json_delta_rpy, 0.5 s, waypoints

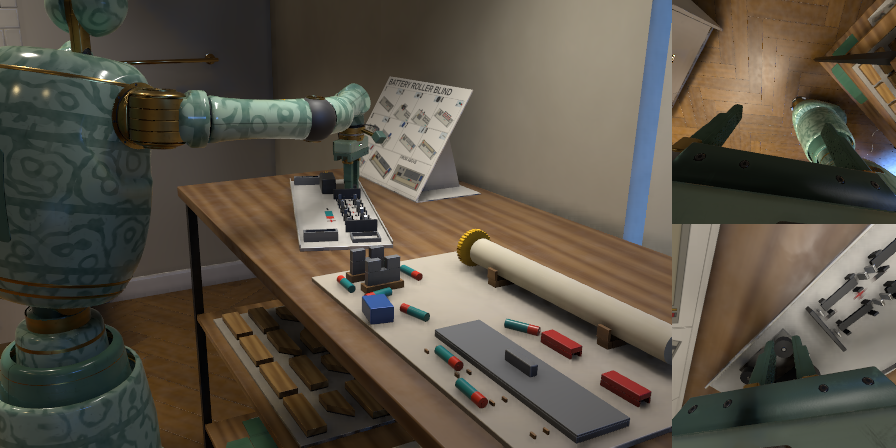R 663 -284 28, 0 0 -100, -98 -18 0, 23. L 361 381 128, 0 0 -100, 0 -100 0, 110. Base. Camera -699 -1231 442, 77 56 -30, 59 -81 -1

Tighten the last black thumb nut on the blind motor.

{"right": {"position": {"x": 0.9, "y": 0.0, "z": 0.3}, "rotation": {"roll": -0.1, "pitch": 0.0, "yaw": -65.2}, "grip": 0.00}, "left": {"position": {"x": -0.1, "y": 0.0, "z": 0.1}}}
